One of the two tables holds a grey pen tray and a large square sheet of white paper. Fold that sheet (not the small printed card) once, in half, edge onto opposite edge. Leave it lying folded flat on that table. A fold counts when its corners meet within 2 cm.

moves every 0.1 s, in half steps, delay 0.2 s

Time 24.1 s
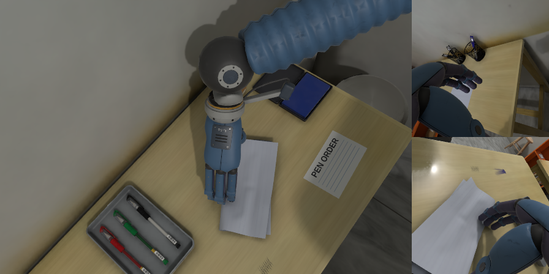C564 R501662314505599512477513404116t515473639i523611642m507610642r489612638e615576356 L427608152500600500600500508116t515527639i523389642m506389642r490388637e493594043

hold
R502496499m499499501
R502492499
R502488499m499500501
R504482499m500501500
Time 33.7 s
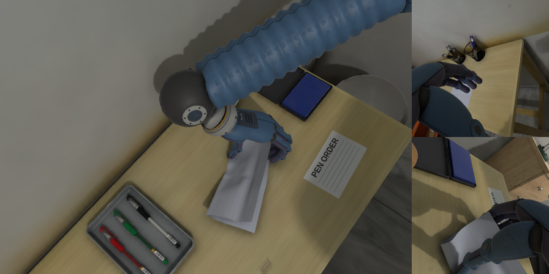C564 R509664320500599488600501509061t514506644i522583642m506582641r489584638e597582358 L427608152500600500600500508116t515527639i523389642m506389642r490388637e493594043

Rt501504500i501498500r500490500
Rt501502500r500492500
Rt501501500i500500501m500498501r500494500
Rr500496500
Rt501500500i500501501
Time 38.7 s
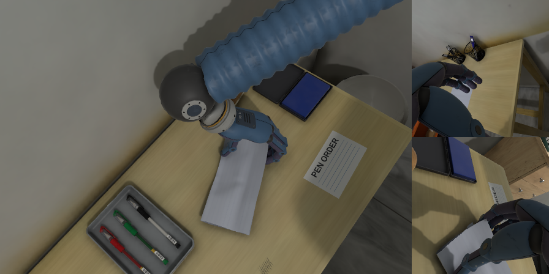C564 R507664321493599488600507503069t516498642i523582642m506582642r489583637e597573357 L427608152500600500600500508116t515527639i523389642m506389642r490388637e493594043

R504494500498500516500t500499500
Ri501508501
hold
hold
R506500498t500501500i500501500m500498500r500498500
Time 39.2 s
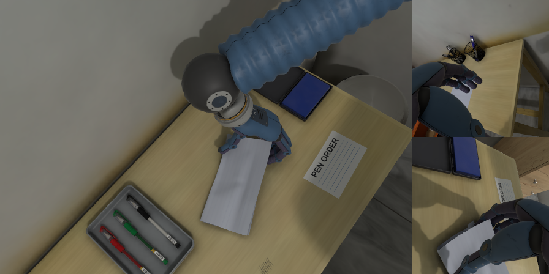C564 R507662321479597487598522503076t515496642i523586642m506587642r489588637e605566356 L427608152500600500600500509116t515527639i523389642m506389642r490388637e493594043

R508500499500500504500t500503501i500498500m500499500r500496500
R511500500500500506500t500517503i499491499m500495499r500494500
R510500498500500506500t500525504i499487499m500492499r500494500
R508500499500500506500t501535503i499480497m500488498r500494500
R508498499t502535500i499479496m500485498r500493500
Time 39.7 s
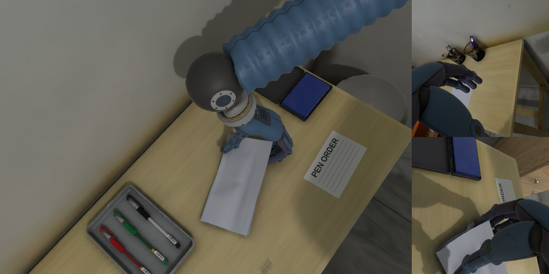C564 R508662321477597487597523503068t515501643i522582642m506585642r489584637e606565356 L427608152500600500600500508116t515527639i523389642m506389642r490388637e493594044

R508496499t500484497i501507501m500500501r500498500
Rt499477497i502510503m500500502r500496500
R502496499t499473497i502514503m500505502r500501500
R499496498499500498500t500488498i501507501m500505501r500504500
Ri500508500
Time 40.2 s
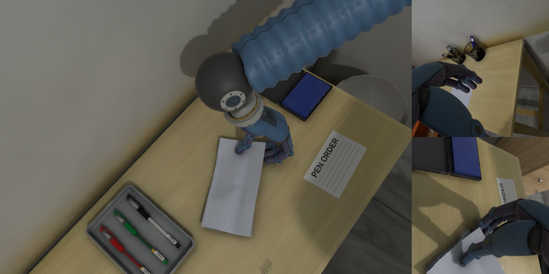C564 R509663321475596487597526503043t515515645i522572641m506575641r489577637e609563355 L427608152500600500600500509116t515527639i523389642m506389642r490388637e493594043

R499498498i500507500r500503500
Ri500507501
R502498499500500500500
R504496499t500502500i500502501m500498500r500498500
R509486496504502500500t500504501i500499501e503506501
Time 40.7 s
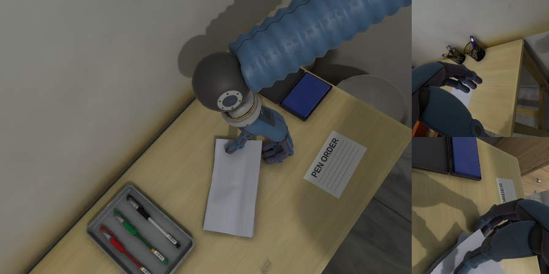C564 R509662321476596487597525503060t515503643i523578641m506579642r489580637e608564355 L427608152500600500600500508116t515527639i523389642m506389642r490388637e493594043

R513474495509504501500t500512502i500494499m500496499r500495500
R509460496510506498500t500525502i499485497m500493498
R499456498509510496500t501529501i499483496m500491497r500495500
R481468501508512499500t500494499i500502502m500499501r500498500
R468486501508512503500t500486499i501505503m500499502r500496500
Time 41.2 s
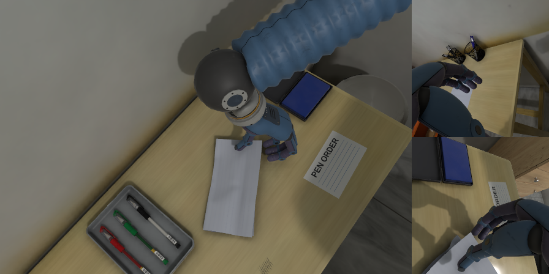C564 R511657321477597494597523501033t515522646i522568640m506573641r489575638e610563355 L427608152500600500600500509116t515527639i523389642m506389642r490388637e493594043

R462502502507510508500t499486499i501503503m500497502r500494500
R463512504507506512500t500499499i500498500m500499500r500499500
R475520503504502516500i500497500m500497500r500497500
R488522502501502515500t500502500i500497499r500496500
R498520501501500513500t500509501i500493498m500495499r500491500
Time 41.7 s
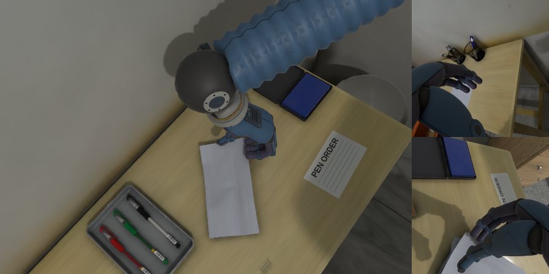C564 R501657322471596502595529494038t515515644i523568642m506569642r489570638e605567356 L427608152500600500600500508116t515527639i523389642m506389642r490388637e493594043

R501516497502500510500t500498500i500501500m500499500r500501500
R503514497500500506500m500501500
R501512497
R500508500r500501500
R499504498t500498500i500502500m500502500r500501500
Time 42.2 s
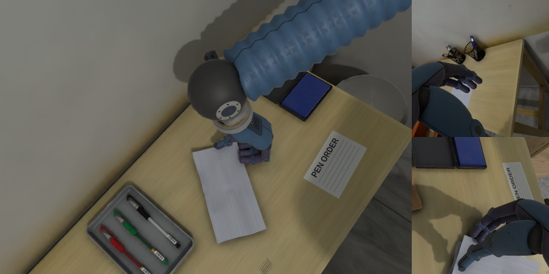C564 R500662322463593503592538494036t515516645i523567642m506567642r489568638e606566356 L427608152500600500600500509116t515527639i523389642m506389642r490388637e493594043

R499504498i500504501
R497502499m500504501r500501500
R497498499i501505502
R499494498i501505502m500504502
R499490498501500497500i501505501
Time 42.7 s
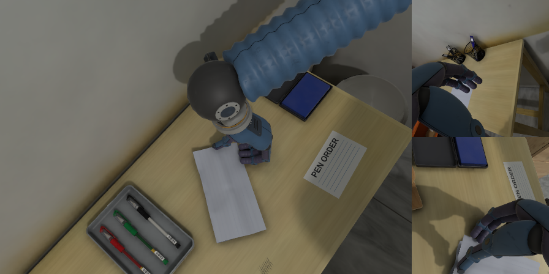C564 R500663323463593502593537494039t515513644i522567641m506568641r489570638e605566356 L427608152500600500600500508116t515527639i523389642m506389642r490388637e493594044

R499484498499500492500t500501500i501502501m500500501r500499500
R499476498499500481500t500503500i500497499m500498499r500496500
R499470498498500473500t500510501i499491498m500496498r500494500
R495472498499500468500t500501500i499498500m500498500r500500499
R496476500499500470500m500499500r500502500
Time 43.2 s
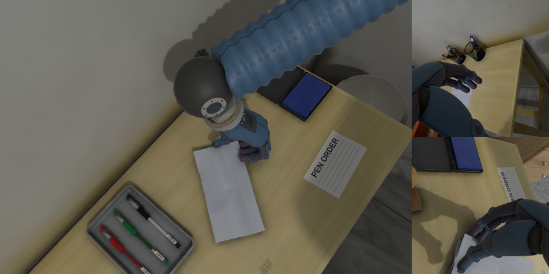C564 R500659322472596502596528494039t515515644i523568642m506569642r489567638e602568356 L427608152500600500600500509116t515527639i523389642m506389642r490388637e493594043

R497486499499500481500r500503500
hold
hold
hold
R504488494503498501500
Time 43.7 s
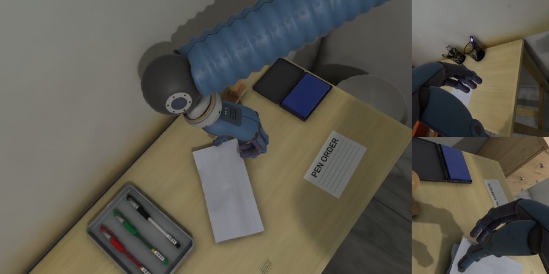C564 R500656322489599500599511494037t515515644i523568643m506567642r489568637e593575357 L427608152500600500600500508116t515527639i523389642m506389642r490388637e493594043

R503482490504494500500
R494480490506490504500
R483484489507484506500t500501500i500499500m500499501r500499500
R474488489507480508500t500504500i500497499m500499500
R469494486508480510500t500501500i500499500
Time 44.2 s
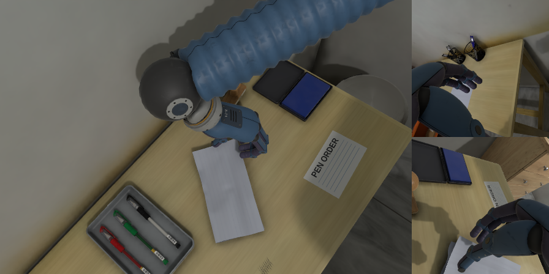C564 R499654321487599503599513500037t515515644i523568643m506568642r489568637e593575357 L427608152500600500600500508116t515527639i523389642m506389642r490388637e493594043

R466500485509480512500
R469504486508482510500
R479508491505486507500
R492510495503492503500
R499506496
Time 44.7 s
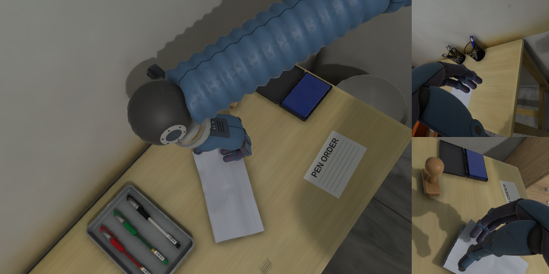C564 R489655318478597507596520519035t515517644i523567643m506566642r489567637e587581357 L427608152500600500600500508116t515527639i523389642m506389642r490388637e493594043

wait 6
R504496499
hold
hold
R502496499
R502498499
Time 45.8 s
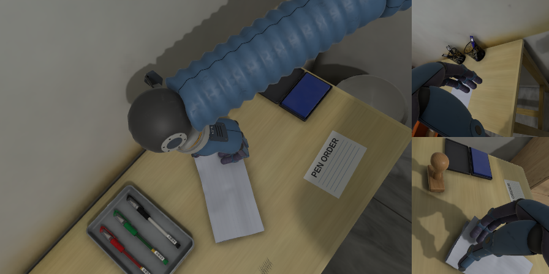C564 R489656318478597507596520521035t515517644i523567643m506566642r489567637e586581357 L427608152500600500600500508116t515527639i523389642m506389642r490388637e493594043

R500504500
R496512501
R498514501
R500514500
R502510499501500502500
R501510497
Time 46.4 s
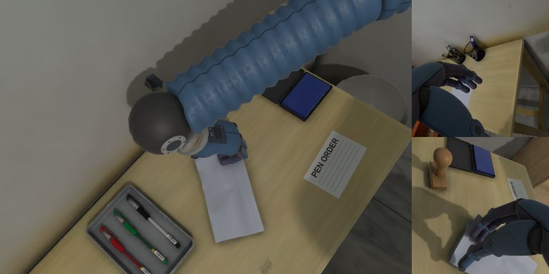C564 R488659318478597507596520521035t515517644i523567643m506566642r489567637e585582357 L427608152500600500600500508116t515527639i523389642m506389642r490388637e493594043

R501508497
R502510499
R502510499499500498500
R501508497500500496500
R499506498502500493500
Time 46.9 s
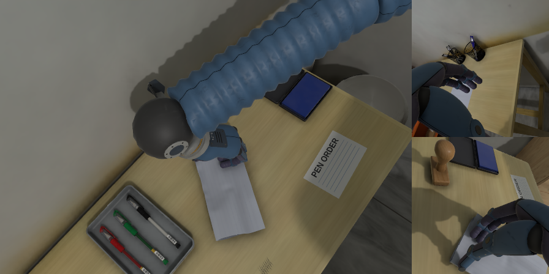C564 R488663318478597507596521521035t515517644i523567643m506566642r489567637e585583357 L427608152500600500600500508116t515527639i523389642m506389642r490388637e493594043

R499508498502500493500
Ri501501500m500501501
hold
R499506498500500500500m500502502
hold
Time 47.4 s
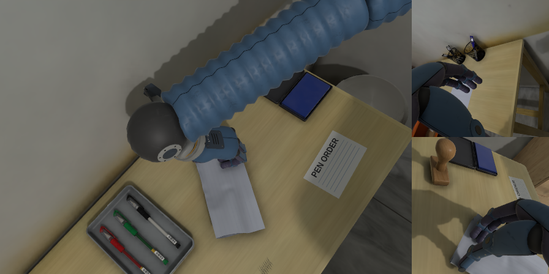C564 R488664318482598508597516521034t515516644i523565642m506565641r489567637e582585357 L427608152500600500600500508116t515527639i523389642m506389642r490388637e493594044

Ri500502501m500503503
hold
Rt500501500i500503501m500504503e493498498 Le498502505
Rm500504504
R501506497
R501506497501500502500i501503501
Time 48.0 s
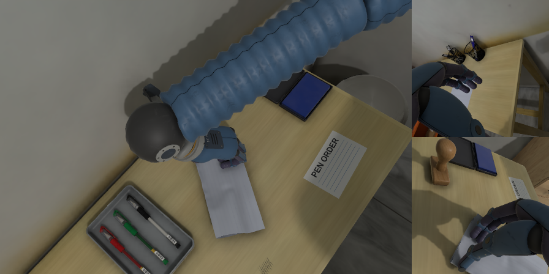C564 R488664318483598508597515521034t515516644i523566642m506565641r489567637e582585357 L427608152500600500600500509116t515527639i523389642m506389642r490388637e493594044

Rm500505504e493500498 Le497500503
hold
hold
Rm500506504e493496498 Le499500503
hold
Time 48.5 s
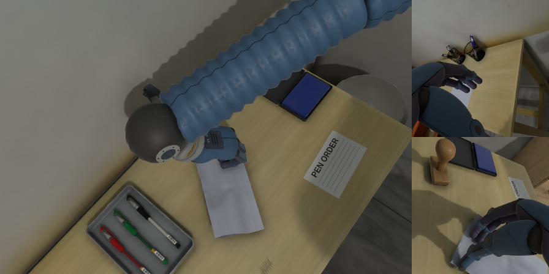C564 R488664318483598508597515521033t515517644i523566642m506565641r489567637e581584357 L427609152500600500600500508116t515527639i523389642m506389642r490388637e493594043

Rm500506504e493494498
Ri500503501
Re496498500
Rm499507505e496496500
Rm499507504e493490498
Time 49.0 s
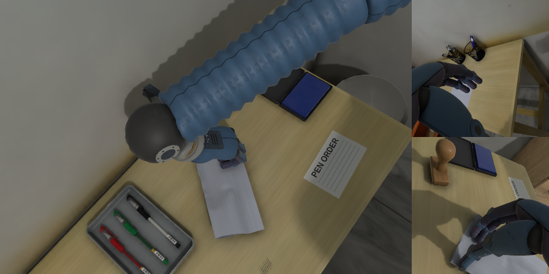C564 R488664318483598508597515521034t515517644i523566642m506565641r489567637e580580356 L427609152500600500600500508116t515527639i523389642m506389642r490388637e493594043

Re493488498
Ri500502500e490488497
Re490480497
Rm500508505e488476496
Rm500508505e485472495
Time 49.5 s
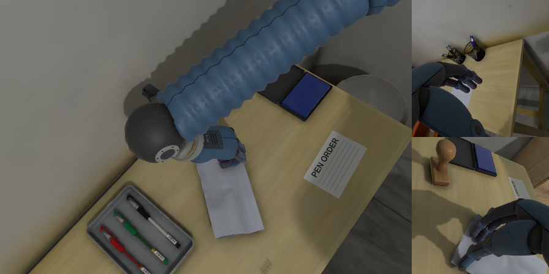C564 R488664318483598508597515521035t515517644i523567643m506566642r489567637e579574356 L427608152500600500600500508116t515527639i523389642m506389642r490388637e493594044

Re482468492
Re480458488
R501508497500500500500t500497500i500501500m500511505r500502500e476468488
R497508497502500495500
R495510498503500490500t500498500m500512505
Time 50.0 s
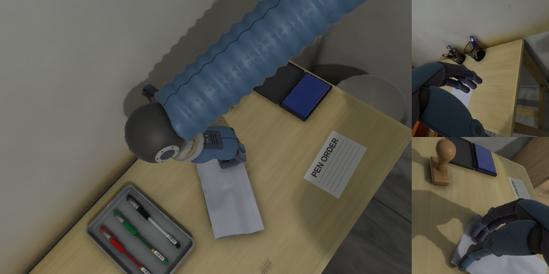C564 R488664318483598508597515521035t515517644i523568642m506566642r489567637e575561353 L427609152500600500600500508116t515527639i523389642m506389642r490388637e493594043

R497510499502500489500m500511504
R499510498503500490500t500498500i500499500e466510494
R501508497503500492500
R502508499502500495500
hold
